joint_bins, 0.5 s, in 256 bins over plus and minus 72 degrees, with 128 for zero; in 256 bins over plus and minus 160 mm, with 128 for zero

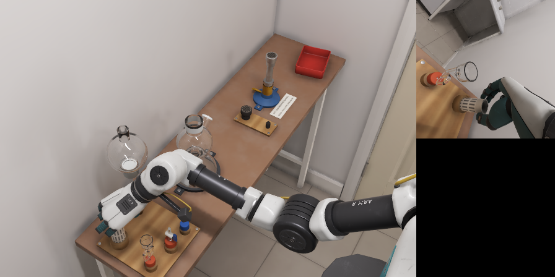R joints 39 -2 61 -149 65 89, 648 -35 882, 49 -11 -87, 23 97 0, 29, tips 15 23 125, 24 67 126, 6 67 126, -10 40 66, -21 39 60. Torso joints 366. Base. Camera 136 396 1872, 34 -58 -74, -86 -50 0

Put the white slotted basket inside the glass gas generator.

128 128 128 128 128 128 32 129 141 124 127 123 126 128 124 126 128 128 125 129 129 125 128 128 128 128
